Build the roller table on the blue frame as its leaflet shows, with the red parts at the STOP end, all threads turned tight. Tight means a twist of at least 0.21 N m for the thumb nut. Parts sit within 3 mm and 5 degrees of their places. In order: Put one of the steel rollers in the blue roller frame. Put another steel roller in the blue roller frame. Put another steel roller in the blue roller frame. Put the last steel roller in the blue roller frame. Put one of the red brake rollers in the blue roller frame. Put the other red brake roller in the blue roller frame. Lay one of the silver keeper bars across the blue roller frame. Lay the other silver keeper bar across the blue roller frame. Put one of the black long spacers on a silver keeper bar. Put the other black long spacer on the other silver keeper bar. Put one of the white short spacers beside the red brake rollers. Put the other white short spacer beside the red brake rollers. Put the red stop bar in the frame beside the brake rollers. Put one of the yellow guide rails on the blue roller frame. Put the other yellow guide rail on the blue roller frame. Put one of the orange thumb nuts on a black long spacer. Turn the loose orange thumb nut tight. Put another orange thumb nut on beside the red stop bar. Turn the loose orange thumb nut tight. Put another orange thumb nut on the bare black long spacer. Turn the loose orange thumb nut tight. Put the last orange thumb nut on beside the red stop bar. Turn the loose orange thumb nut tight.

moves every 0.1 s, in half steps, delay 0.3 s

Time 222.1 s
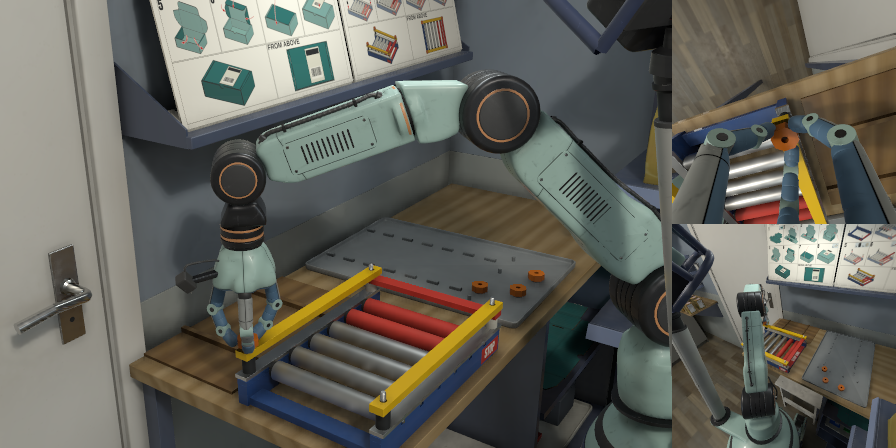C522 R469644497501600500513500599024t500481645i521502645m490517645e553562505

R502496502500558500500t501518490i467504484m512468484
R502500500500478500500t501519490i466506484m511467484
Rt501519490i466507485m510466484
hold
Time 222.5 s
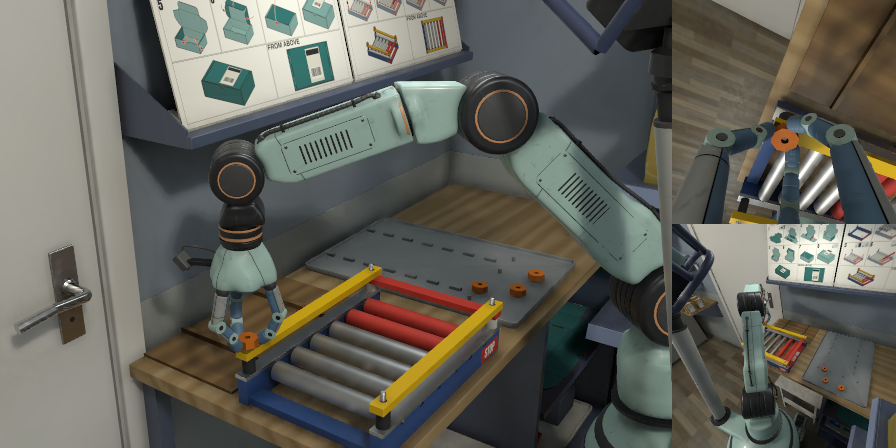C522 R469644497501600499575500566024t500480645i521500645m491518644e553562505

Rt501519490i467505484m514467483
Rt501519490i467506484
R502500500500500500500
hold
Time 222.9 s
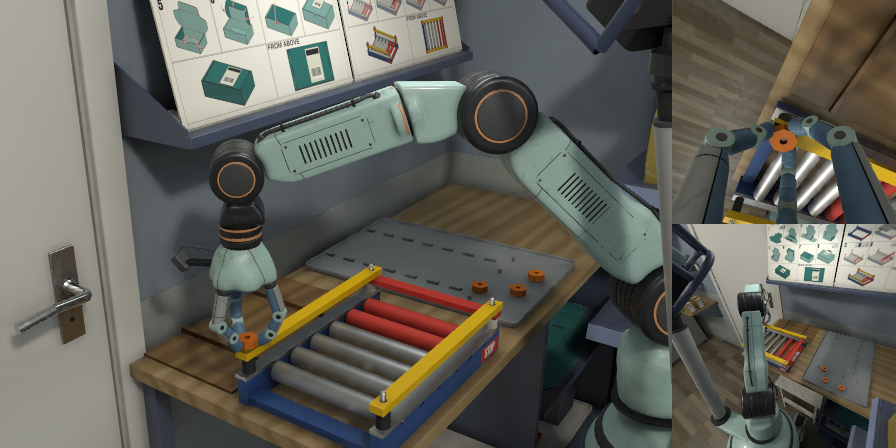C522 R469644498501600499564500577023t500480645i518503645m486515645e553563505

hold
R502500498
Rt501513494i478499490m515479488
Rt500503499i495501499m503494499
Rt500498500i501501500m499500500
Rt500497500i503503500m496501500
Rt500496500i502503500m495501500
